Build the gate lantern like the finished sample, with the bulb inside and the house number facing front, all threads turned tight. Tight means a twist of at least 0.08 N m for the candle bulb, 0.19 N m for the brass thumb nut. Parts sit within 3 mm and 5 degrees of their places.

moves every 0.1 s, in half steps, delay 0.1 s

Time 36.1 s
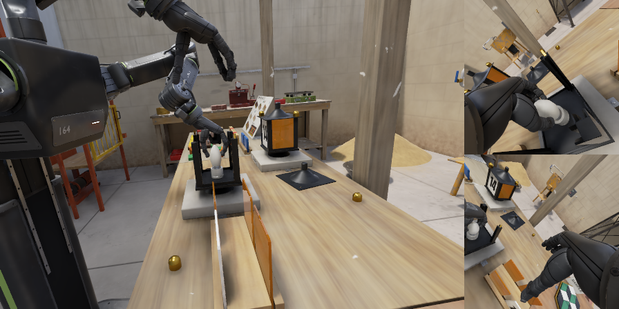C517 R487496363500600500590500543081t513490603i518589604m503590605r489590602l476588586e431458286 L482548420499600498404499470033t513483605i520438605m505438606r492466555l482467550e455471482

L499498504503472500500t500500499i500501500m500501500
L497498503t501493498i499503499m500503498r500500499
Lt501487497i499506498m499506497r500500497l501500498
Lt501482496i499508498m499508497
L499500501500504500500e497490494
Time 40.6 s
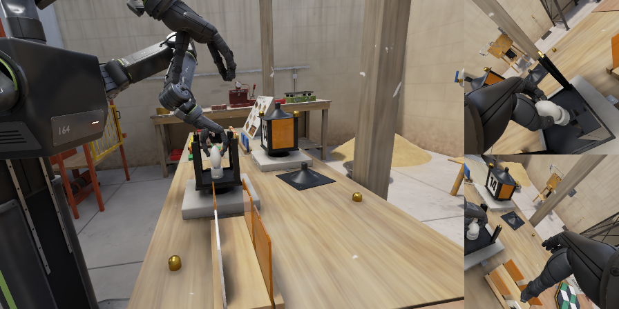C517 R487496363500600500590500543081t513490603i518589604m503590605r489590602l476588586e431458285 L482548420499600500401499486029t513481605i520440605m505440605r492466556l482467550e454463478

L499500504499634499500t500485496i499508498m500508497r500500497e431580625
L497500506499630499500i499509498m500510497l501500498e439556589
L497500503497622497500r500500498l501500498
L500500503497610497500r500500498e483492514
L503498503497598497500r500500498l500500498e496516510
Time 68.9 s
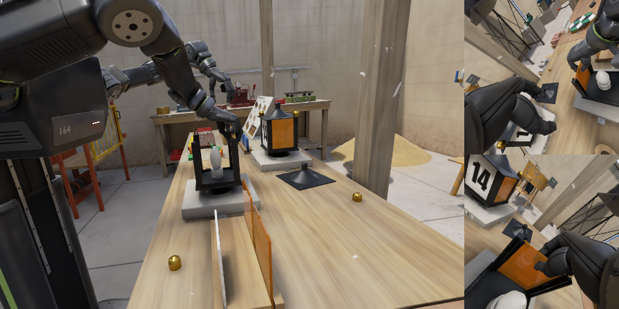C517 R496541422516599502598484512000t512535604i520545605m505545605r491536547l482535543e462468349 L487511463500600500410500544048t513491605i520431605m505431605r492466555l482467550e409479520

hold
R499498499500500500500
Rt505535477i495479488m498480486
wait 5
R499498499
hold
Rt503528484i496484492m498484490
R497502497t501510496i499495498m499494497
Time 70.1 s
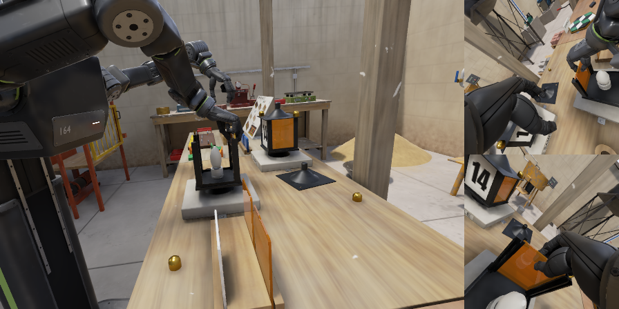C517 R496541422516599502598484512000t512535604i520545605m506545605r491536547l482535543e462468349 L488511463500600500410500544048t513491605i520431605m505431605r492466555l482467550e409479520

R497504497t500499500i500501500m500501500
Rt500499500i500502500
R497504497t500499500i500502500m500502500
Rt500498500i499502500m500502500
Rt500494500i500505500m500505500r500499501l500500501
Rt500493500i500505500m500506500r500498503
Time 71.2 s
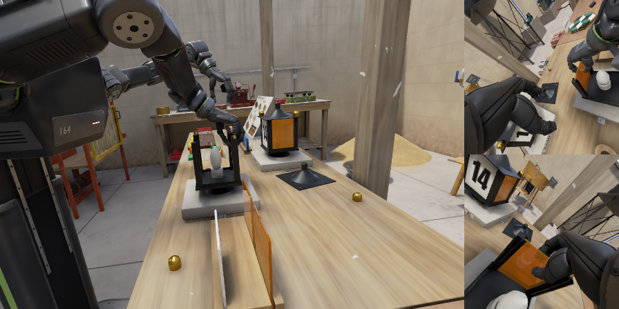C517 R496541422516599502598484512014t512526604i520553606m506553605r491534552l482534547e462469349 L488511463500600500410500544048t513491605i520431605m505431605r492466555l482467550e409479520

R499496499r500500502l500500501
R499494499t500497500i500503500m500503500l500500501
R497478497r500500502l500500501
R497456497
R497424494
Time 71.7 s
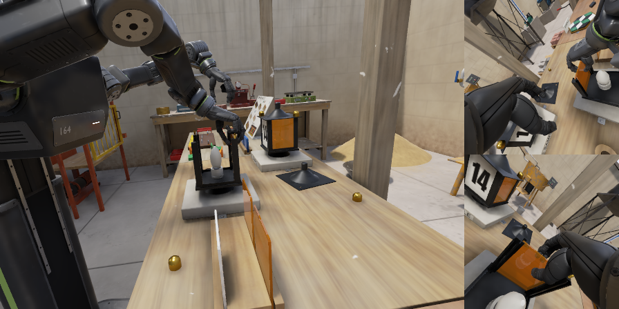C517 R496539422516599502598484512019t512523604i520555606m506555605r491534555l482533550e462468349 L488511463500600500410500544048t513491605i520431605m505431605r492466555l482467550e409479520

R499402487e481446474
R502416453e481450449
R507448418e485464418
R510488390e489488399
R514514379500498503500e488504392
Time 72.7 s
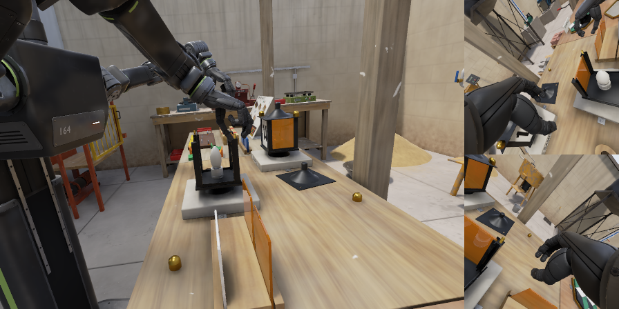C517 R500529388515599503598485513020t512523604i520556606m506555605r491534555l482533550e454461314 L488511463500600500410500544048t513491605i520431605m505431605r492466555l482467550e409479520

R511542384e461534410
R509554408e473538434
R504562438e488552456
R502562468e502560476
R500554486e507554487
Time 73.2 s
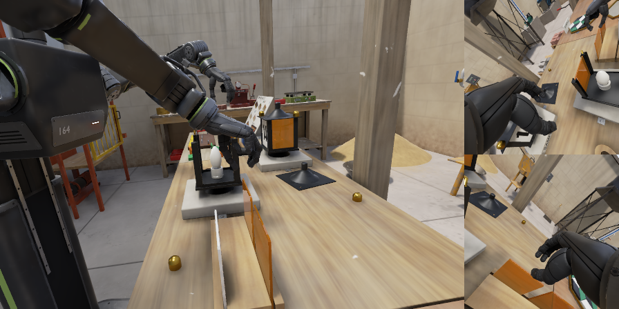C517 R503540365514599503598485514020t512523604i520556606m506555605r491534555l482533550e447469296 L488511463500600500410500544048t513491605i520431605m505431605r492466555l482467550e409479520

R500534494
hold
R497502500
hold
hold
R500518500 Le499488501
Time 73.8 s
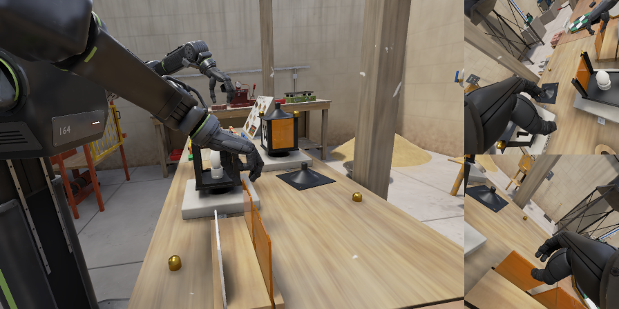C517 R503547363514599502598485514020t512523604i520556606m506555605r491534555l482533550e448476294 L488511463500600500410500544048t513491605i520431605m505431605r492466555l482467550e409479520

R500538500
R500550500499500501500
R499550499
R499532499
hold
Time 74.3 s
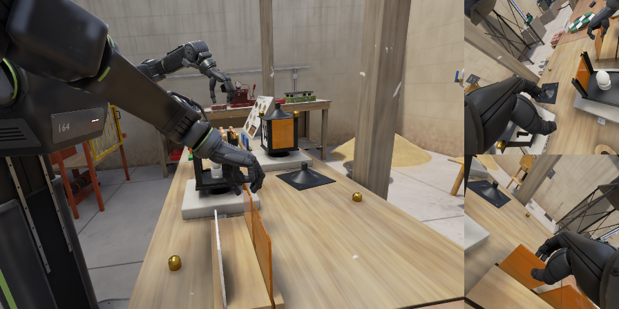C517 R503554364514599502598486514020t512523604i520556606m506555605r491534555l482533550e451480296 L488511463500600500410500544048t513491605i520431605m505431605r492466555l482467550e409478520

hold
Rt500502500i500496500m500497500
R499500499t500504500i500494500m500495500
Ri500494500m500495500
Rt500504501i500494500m500495500
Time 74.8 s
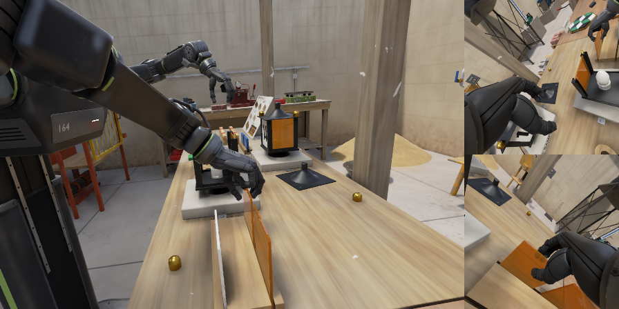C517 R503557364514599502598486514016t512524604i520553606m506553605r491534555l482533550e451481296 L488511463500600500410500544048t513491605i520431605m505431605r492466555l482467550e409478520

Rt500503501i500494500m500495500
Rt500504500i500494500m500495500
Rt500506500i500494500m500494500
Rt500506500m500495500
Rt500502499i499497499m500499499
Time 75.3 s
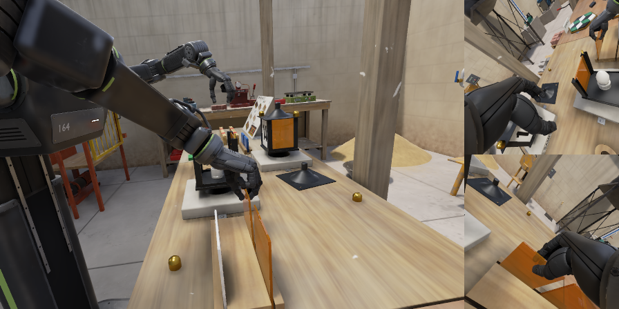C517 R503557364514599502598486514003t512530605i521545606m506546606r491534555l482533550e451481296 L488511463500600500410500544048t513491605i520431605m505431605r492466555l482467550e409478520

Rt502517492i497491496m499493495r500500499l500500499
Rt505532482i495484492m498487491r500500497l501500498
Rt507541472i494480488m498483488
Rt507540474m498484490l501500498
Ri494479488m498483489r500500498l501500498
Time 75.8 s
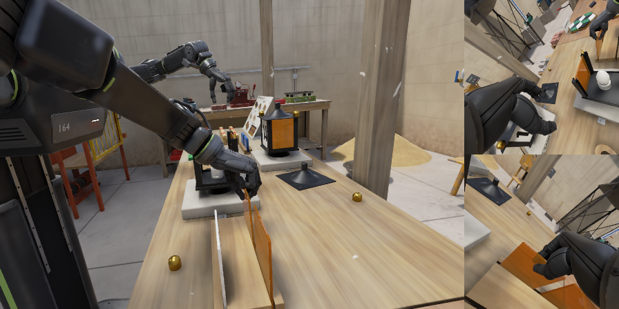C517 R504557364513599502598486514000t512532604i520542606m505543604r491534553l482533548e451481296 L488511463500600500410500544048t513491605i520431605m505431605r492466555l482467550e409478520

R499494499r500500498
R499478499r500500498l500500498
R497456500e493472496
R496428499r500500498l500500498e486452494
R497404497e479442490
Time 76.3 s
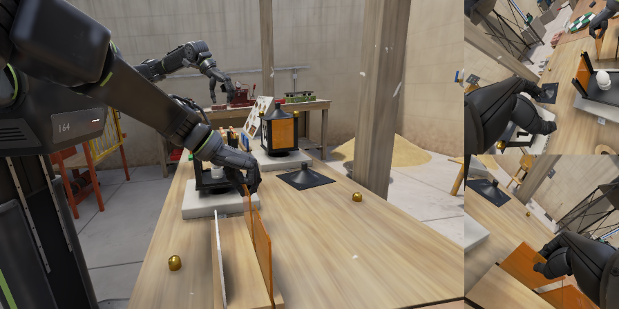C517 R504554364514599502598486514000t512533604i520543606m505543604r492533551l482533546e450480296 L488511463500600500410500544048t513491605i520431605m505431605r492466555l482467550e409478520

R497386497e473432490
R499376499500498500500r500501498l500501499e469430491
R497380500500490500500e465434489
R497386500500478500500
R499394499500468500500
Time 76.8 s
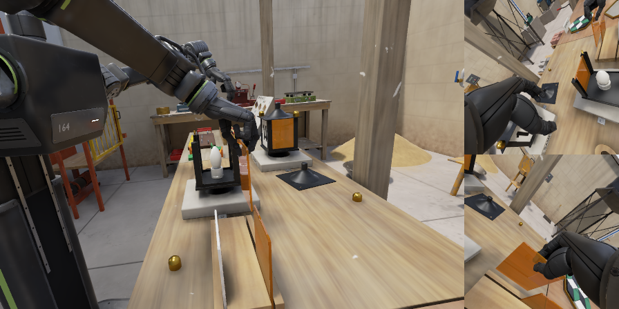C517 R503530363514599502598486516000t512533604i520542605m505543604r492534548l482534544e444465293 L488511463500600500410500544048t513491605i520431605m505431605r492466555l482467550e409478520

R499400499500460500500
R497408503501456499500r500501499l500501499
R493414510501456499500e473478490
R490424521500456500500
R485436534500456500500
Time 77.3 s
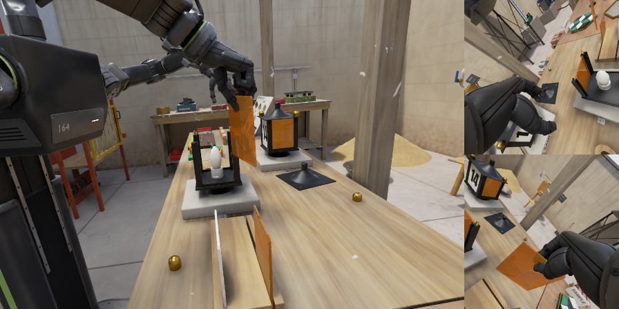C517 R503508364513599506589486543000t512533604i520542605m505543604r492535547l482535543e436458288 L488511463500600500410500544048t513491605i520431605m505431605r492466555l482467550e409478520

R482452551500454500500
R478466563500454500500
R472480577500456500500
R467490587501456499500e539500540
R466496594501456499500e543500547
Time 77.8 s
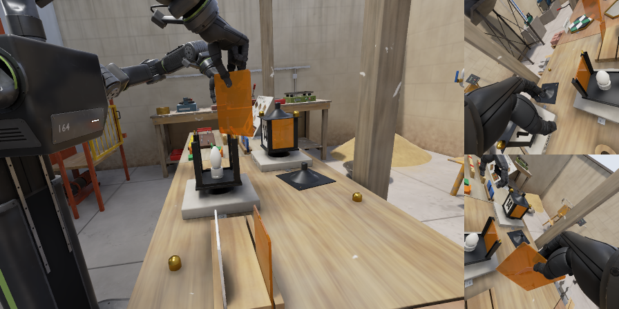C517 R499498376510599509569487571000t512533604i520542605m505543604r492535547l482535543e438457292 L488511463500600500410500544048t513491605i520431605m505431605r492466555l482467550e409478520

R464498596501456499500e546504553
R464500596500456500500e550512557
R464500596501456501500e550516563
R466498597501456501500e548520565
R464498598503456500500e548522573
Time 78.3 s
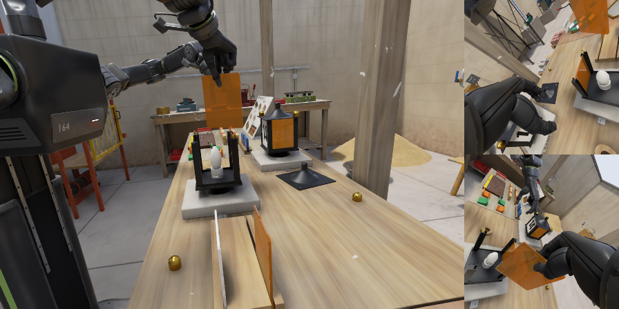C517 R492498398506599512541487590000t512533604i520542605m505543604r492535547l482535543e448457304 L488511463500600500410500544048t513491605i520431605m505431605r492466555l482467550e409477520

R463498597501454499500e547524577
R464500596501456499500e544528583
R464498596500456500500e539528590
R464500593501458501500e534530593
R469506580501462501500e527530583
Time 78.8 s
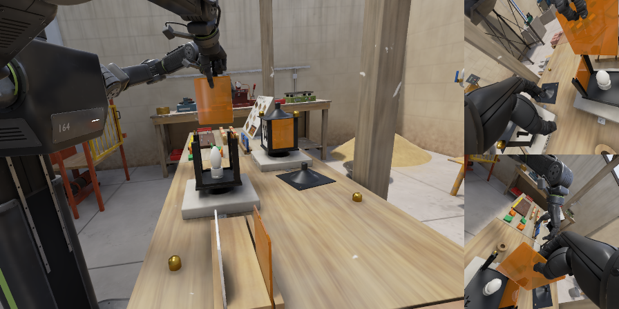C517 R484498421501599513507487599000t512533604i520542605m505543604r492535547l482535543e458462322 L488511463500600500410500544048t513491605i520431605m505431605r492466555l482467550e409478520

R475514563503470500500
R484522538501482499500
R491530517501492499500
R496522501
hold
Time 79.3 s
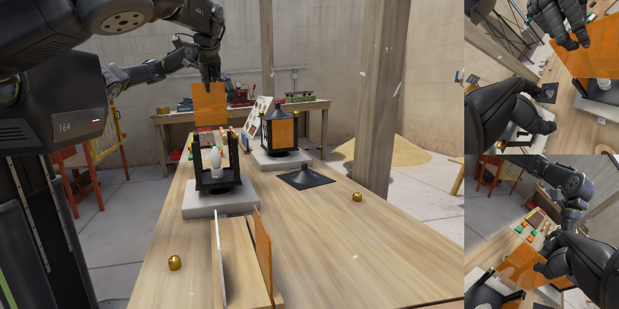C517 R480502434498599514487486598000t512533604i520542605m505543604r492535547l482535543e463468335 L488511463500600500410500544048t513491605i520431605m505431605r492466555l482467550e409477520

hold
hold
hold
R499500499
R497504497500502497500
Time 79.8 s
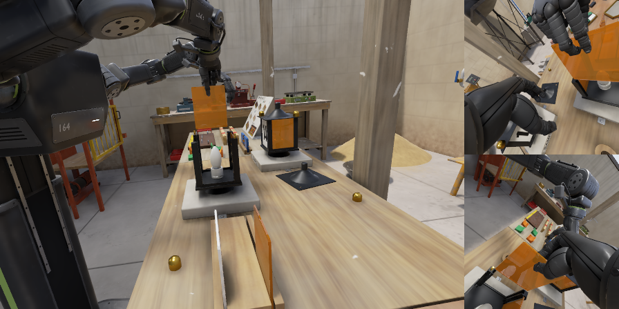C517 R480503434498599514486486598000t512533604i520542605m505543604r492535547l482535543e463469335 L488511463500600500410500544048t513491605i520431605m505431605r492466555l482467550e409477520

R497506497500504497500
R497508497
R497508497
R497510497499502499500
R497512497
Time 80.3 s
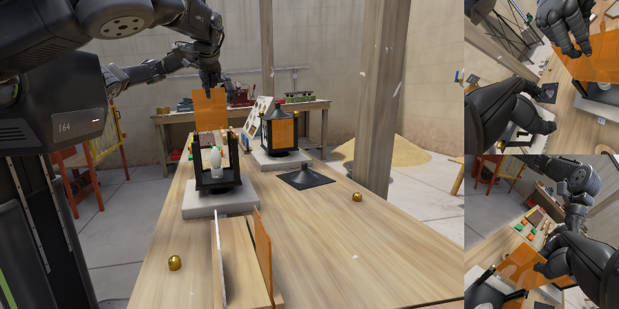C517 R480506434500599514488486598000t512533604i520542605m505543604r492535547l482535543e463469334 L488511463500600500410500544048t513491605i520431605m505431605r492466555l482467550e409477520

R496512499
R496512499
R499512499t506538475i493478488m498483490r500501500
R499512499
R497512497
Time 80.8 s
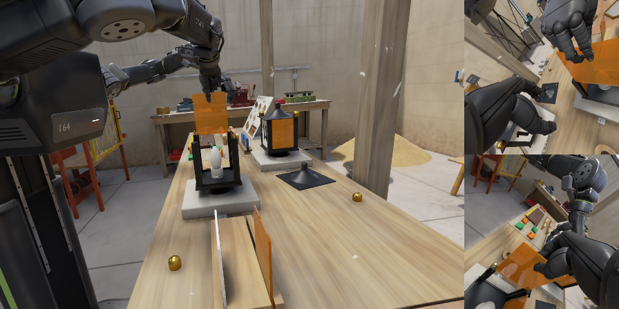C517 R480508434500599513489487598000t512533604i520542605m505543605r492535547l482535543e463470334 L488511463500600500410500544048t513491605i520431605m505431605r492466555l482467550e409477520

R497512497
R497510497
hold
hold
hold
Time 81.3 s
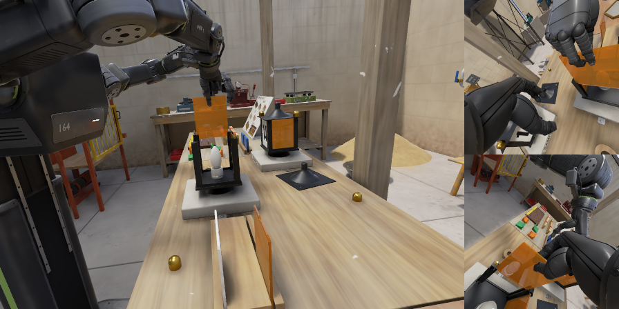C517 R480511434500599513489487599000t512533604i520542606m506543605r492536547l482535543e463471334 L488511463500600500410500544048t513491605i520431605m505431605r492466555l482467550e409477520

R497520497e501508501
R497544497e504518501
R497570497e507532502
R497584497e508542503
R497592497e508550503
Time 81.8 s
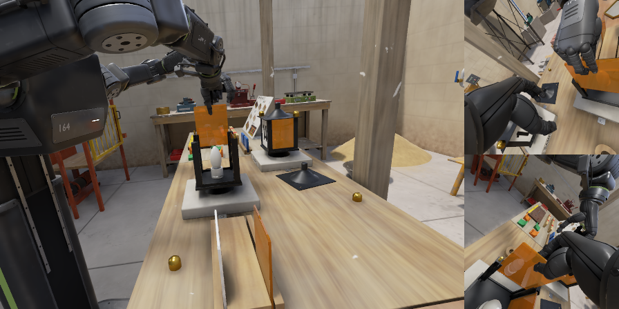C517 R480520434500599513489487599000t512533604i520542606m506543605r492536547l482535543e464474334 L488511463500600500410500544048t513491605i520431605m505431605r492466555l482467550e409477520

R497592497e507548504
R497580497e506544506
R497566497e504538507
R497544497e503528506
R497528497e501518504
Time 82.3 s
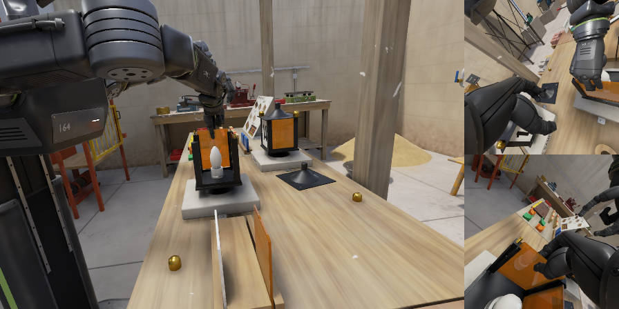C517 R480539434500599513489487599000t512533604i520542606m506543605r492536547l482535543e465484335 L488511463500600500410500544048t513491605i520431605m505431605r492466555l482467550e409477520

R497514497e500510500
Re500504503
hold
hold
hold
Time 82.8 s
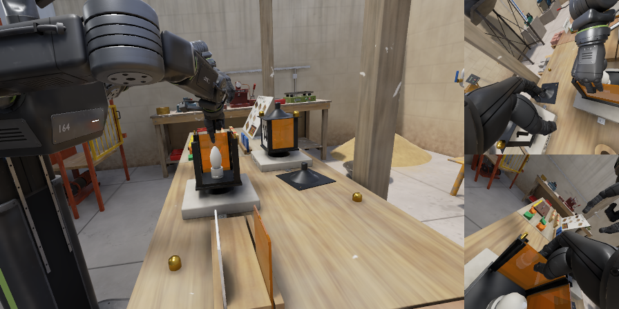C517 R480541434501599514489487598000t512533604i520542606m506543605r492536547l482535543e466485335 L488511463500600500410500544048t513491605i520431605m505431605r492466555l482467550e409478520

R499498499
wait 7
Rt507537476i493479488
R497500497t503519492i497489496m499492496
R497504497t500499500i500501500m500499500
Rm500501500
Rt499499500i499502501m500502500
Rt500499499i500503500m500503499
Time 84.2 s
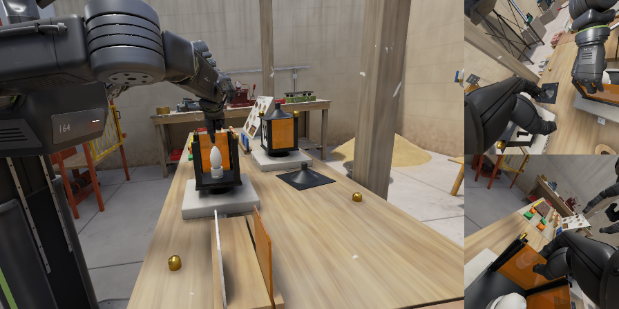C517 R480541434501599513489487599001t512530604i521543606m506544605r492536547l482535543e466485335 L488511463500600500410500544048t513491605i520431605m505431605r492466555l482467550e409478520

Rt500498500i500504500m500504500
Rt501494500i500512500m500507500r500498502l500500502
R497500497i501513499r500498505l500499503
Rt501498500i500509498m499504500r500498505l501497504
Ri499502499r500500503l501498504
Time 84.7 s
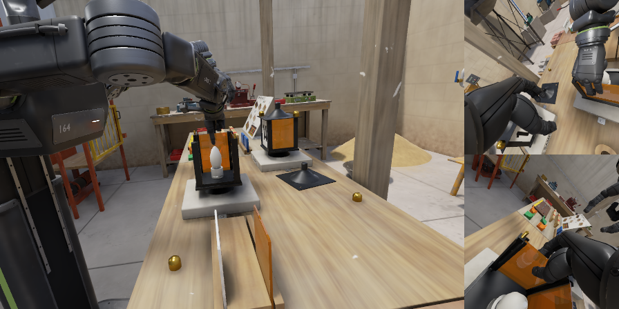C517 R480541434500599513489487599013t512525604i520551606m506551605r492534549l482535544e466486335 L488511463500600500410500544048t513491605i520431605m505431605r492466555l482467550e409478520

Ri499498500r500500502l500500503
Rr500500502l500500502
R497496497
Rt500499500i500501500m500502500r500500502l500500501
R499482499t500497500i500503500m500503500l500500501
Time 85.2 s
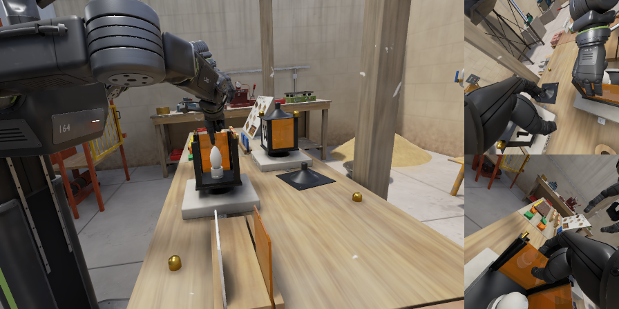C517 R480541434500599513489487599014t513526604i520553605m505552605r492534553l482533549e466486335 L488511463500600500410500544048t513491605i520431605m505431605r492466555l482467550e409478520

R499462499
R499432496r500500501
R499402490500502500500e493450487
R501402466501512501500e487438463
R503428434501528501500
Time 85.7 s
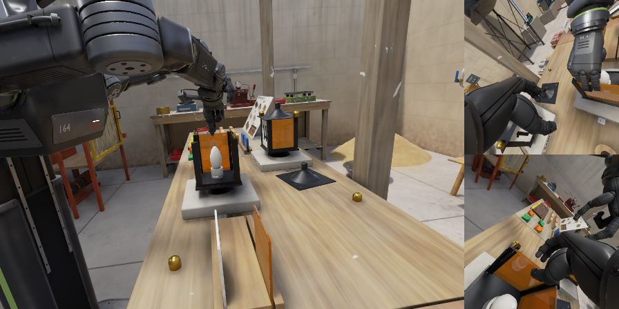C517 R480531433501599513489487599020t513523604i520556605m505555605r492534555l482533550e465480334 L488511463500600500410500544048t513491605i520431605m505431605r492466555l482467550e409478520

R506466405501540501500
R509494391500544500500
R509508388500544500500e455448410
R509514388500546500500e451450420
R506516388501546501500e446454424
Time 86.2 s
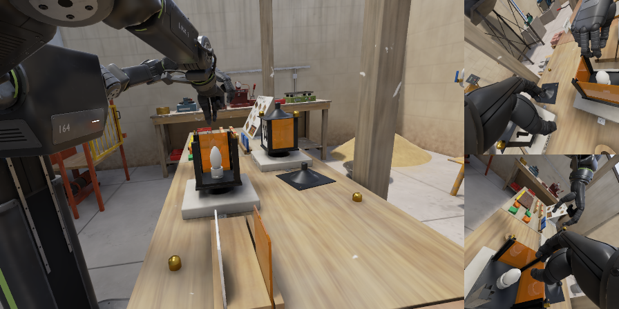C517 R482523414504599513517486598020t513523604i520556605m505555605r492534555l482533550e458467315 L488511463500600500410500544048t513491605i520431605m505431605r492466555l482467550e409478520

R506516388500546503500e446466427
R506516388500546503500e448486425
R509516388499546501500
R509518388499546501500
R509518388499546501500
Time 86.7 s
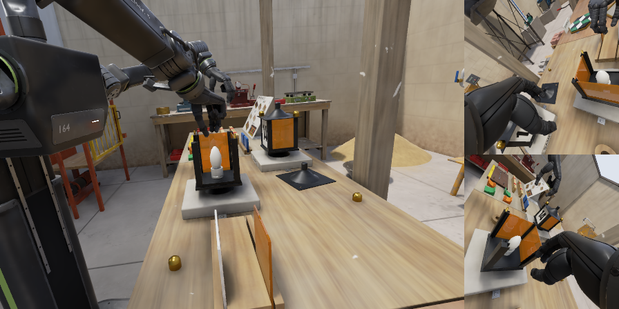C517 R484526392507599513547485587020t513523604i520556605m505555605r492534555l482533550e445461298 L488511463500600500410500544048t513491605i520431605m505431605r492466555l482467550e409478520

R511518387499548501500
R511518387499548499500
R511518387499548499500
R511518387499546501500
R511518387499548501500
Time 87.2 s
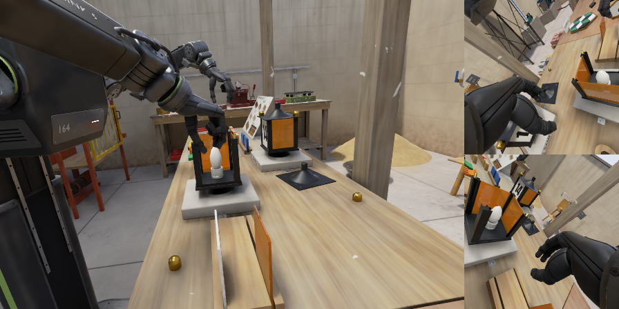C517 R487530364512599509577485562020t513523604i520556605m505555605r492534555l482533550e432470280 L488511463500600500410500544048t513491605i520431605m505431605r492466555l482467550e409478520

R511518387499548501500
R512518388499548501500
R512518388499546501500e443550466
R509532400497542500500
R507552418497534500500
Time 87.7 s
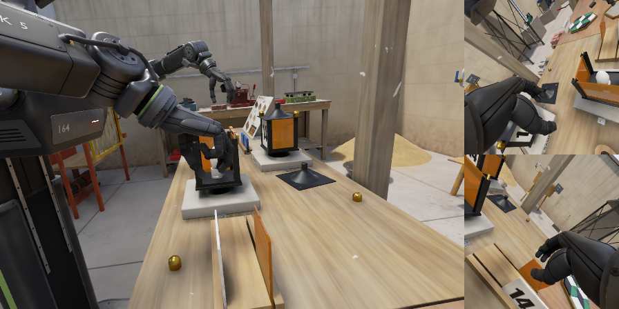C517 R490534340513599506594486530020t513523604i520556605m505555605r492534555l482533550e417480270 L488511463500600500410500544048t513491605i520431605m505431605r492466555l482467550e409478520

R504562446497522500500
R502562473
R499546490
R497524500
hold
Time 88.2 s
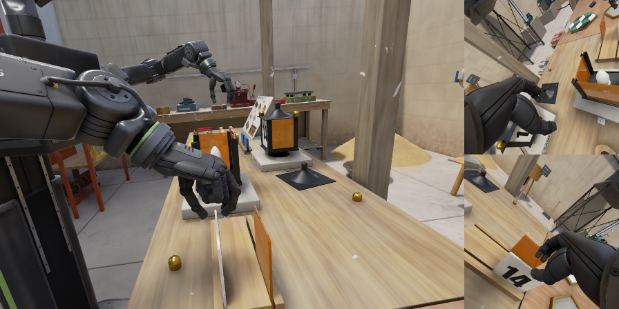C517 R491546328514599503598486515020t513523604i520556605m505555605r492534555l482533550e414486268 L488511463500600500410500544048t513491605i520431605m505431605r492466555l482467550e409477520

hold
hold
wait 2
R500518500500502500500
R501538501
R503552503
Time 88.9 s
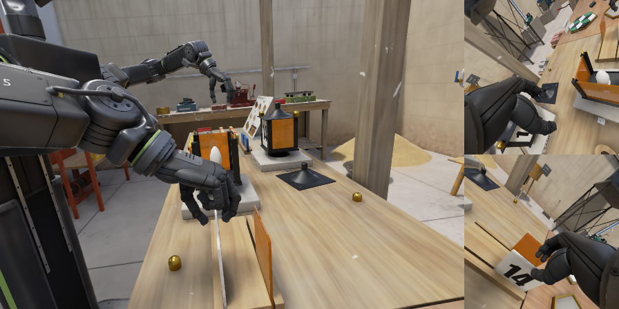C517 R491548328514599502598486515020t513523604i520556605m505555605r492534555l482533550e414486268 L488511463500600500410500544048t513491605i520431605m505431605r492466555l482467550e409477520

R503548503
R500532503
hold
hold
Rt500502500i500497500m500498500
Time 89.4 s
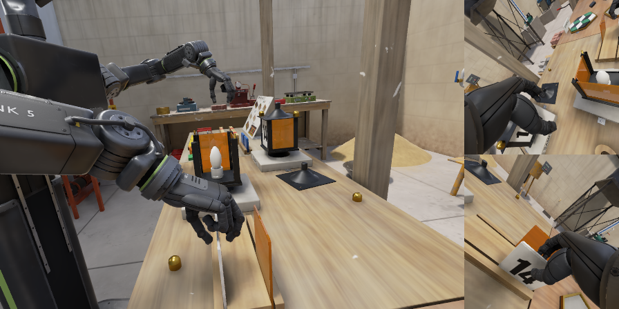C517 R492557329513599502598486514020t513523604i520556605m505555605r492534555l482533550e418489270 L488511463500600500410500544048t513491605i520431605m505431605r492466555l482467550e409477520

Rt500504500i500495500m500495500
Ri500495500
Rt500503500i500495500m500495500
R497500500t500503500i500495500m500495500
Rt500503500i500495500m500495500
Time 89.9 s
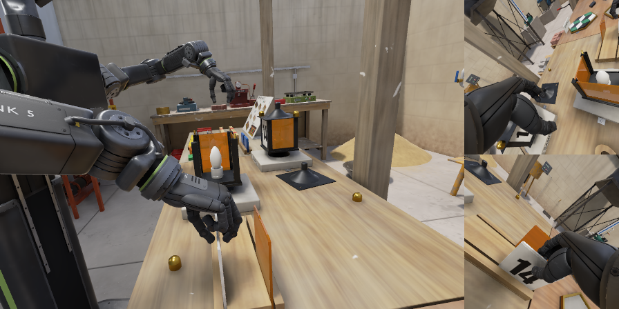C517 R492557329514599502598486514011t513526604i520551605m505550605r492534555l482533550e418489270 L488511463500600500410500544048t513491605i520431605m505431605r492466555l482467550e409477520

Rt500503500i500494500m500495500
Rt500503501i500494500m500495500
Rt500503501m500496500
Rt499500500i500498499m500499500
Rt502516493i498492496m499493496r500500499l500500499
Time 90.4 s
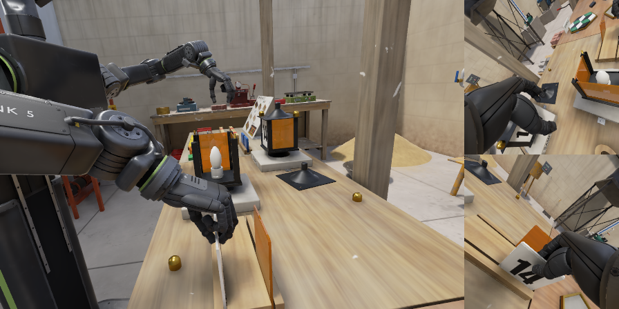C517 R491557329514599502598486514002t513529605i520544606m505544606r492534555l482533550e418489270 L488511463500600500410500544048t513491605i520431605m505431605r492466555l482467550e409477520

Rt504531483i495485492m499487491r500500497l501500498
Rt507540473i494482489m498482487
Rt506539474m499484488l501501498
Rt506539475i493480489m499482488r500500498l501500498
Rt506537476i493479489r500500498l500500498
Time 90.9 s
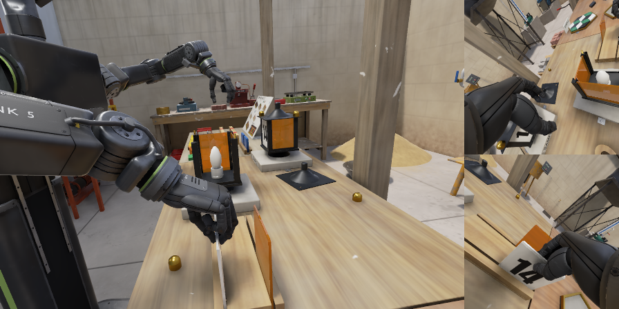C517 R491557329514599502598486514000t513532603i521542605m505542604r492534553l483533547e418489270 L488511463500600500410500544048t513491605i520431605m505431605r492466555l482467550e409477520

Rr500500498l500500498
hold
R499494499i493478488r500500498l500500498
R499476499
R497454500
R499424501i493479488r499501498l500501499
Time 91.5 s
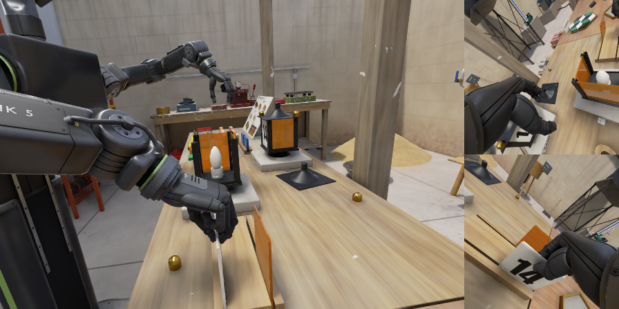C517 R491556329514599502598486514000t513532604i520542606m505542605r492533549l482533544e417489269 L488511463500600500410500544048t513491605i520431605m505431605r492466555l482467550e409477520

R499402501
R499382501
R497372500
R497366500
R499366501
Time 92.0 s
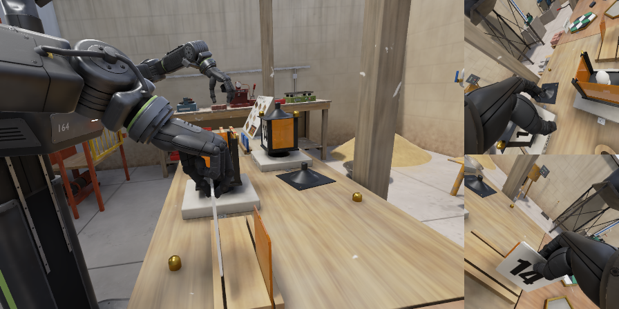C517 R492537329514599502598486514000t513532604i520542605m505542605r491534548l482534543e413484268 L488511463500600500410500544048t513491605i520431605m505431605r492466555l482467550e409477520

R496366510r500501499l500501499
R491372525e517450514
R483388552
R477408580
R471440606
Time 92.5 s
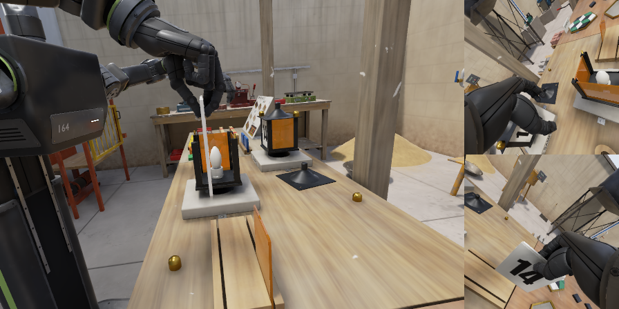C517 R490506333514599502598486514000t513532604i520542605m505542605r491535547l482535543e414475270 L488511463500600500410500544048t513491605i520431605m505431605r492466555l482467550e409478520

R467468621e570430558
R464488627e564414572
R464494627e556400587
R462498628e548392601
R464498627e543398614
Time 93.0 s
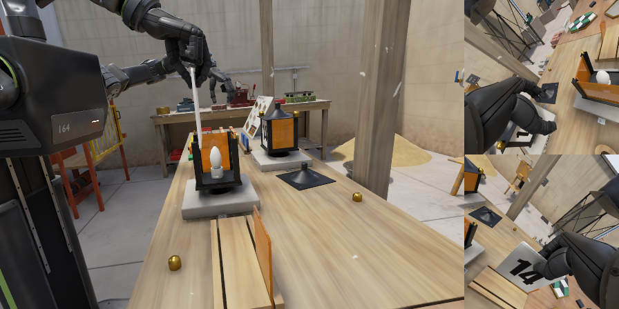C517 R484498359514599502598486514000t513532604i520542605m505542605r491535547l482535543e428457283 L488511463500600500410500544048t513491605i520431605m505431605r492466555l482467550e409478520

R464498627e540414622
R464498627e530420632
R464498627e524434635
R462500625e522450635
R461498627e509456639
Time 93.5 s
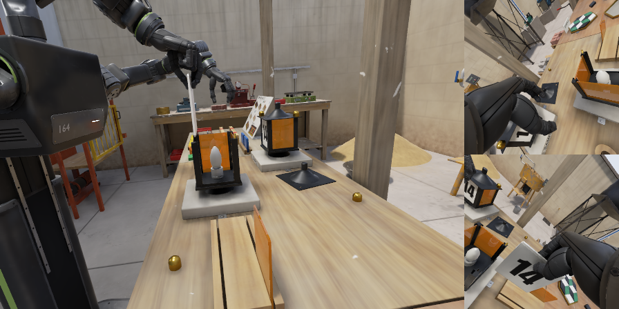C517 R477498385514599501598486514000t513532604i520542605m505542605r491535547l482535543e436437311 L488511463500600500410500544048t513491605i520431605m505431605r492466555l482467550e409478520

R462500622e496462637
R468504608e494476620
R474512586e500494595
R483522552
R491530522
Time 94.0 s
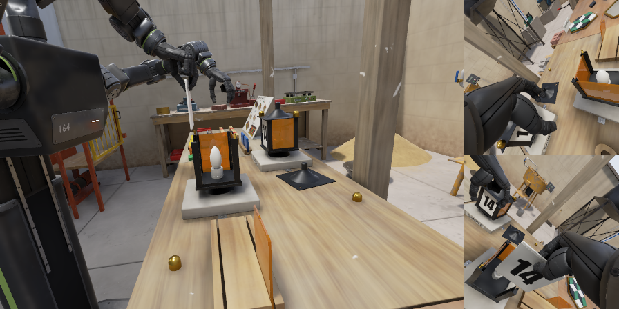C517 R469499414514599501598486514000t513532604i520542605m505542605r491535547l482535543e436429340 L488511463500600500410500544048t513491605i520431605m505431605r492466555l482467550e409478520

R496522504
hold
hold
hold
R499498499
